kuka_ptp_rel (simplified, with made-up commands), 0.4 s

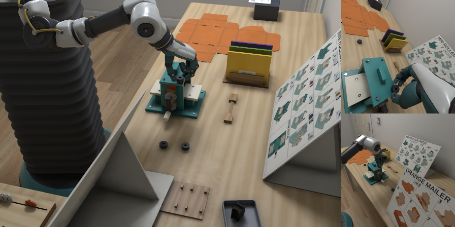R joints 24 34 88 49 -78 -25, 531 -402 137, 0 -2 -100, 91 41 -1, 23, tips 15 28 124, 24 66 125, 6 66 125, -9 40 66, -21 39 59. Torso joints 428. Base. Camera 522 -1341 720, -2 79 -61, 100 1 -1

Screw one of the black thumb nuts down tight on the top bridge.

PTP_REL {A1 14.22, A2 -2.01, A3 -20.28, A4 9.92, A5 -16.08, A6 -37.92}
GRIP(15.9)
SET_thumb({thumb_x 0.2, thumb_y -1.8, thumb_z 0.1})
SET_index({index_x 0.1, index_y -5.8, index_z 0.2})
SET_middle({middle_x 0.0, middle_y -6.1, middle_z 0.1})
